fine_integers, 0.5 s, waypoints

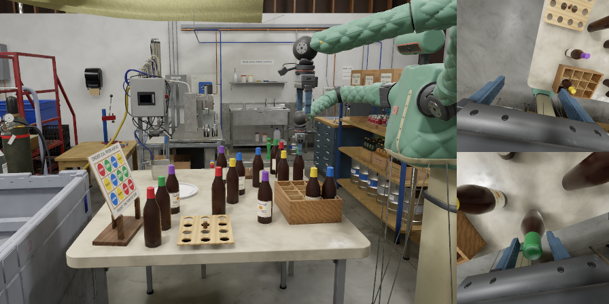R 534 -430 209, 0 0 -100, -13 -99 0, 55. L 726 416 546, 0 0 -100, 0 -100 0, 110. Base. Camera 1053 1752 667, -4 -98 -20, -100 4 -1
53428,-42962,20867,-31346,2077,-23,5470,72572,41629,54641,-31407,-9,12,11000,0,0,0

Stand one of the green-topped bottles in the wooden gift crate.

53420,-42974,20825,-31403,2077,-56,0,72628,41626,54617,-31407,-9,13,11000,-3,0,-2
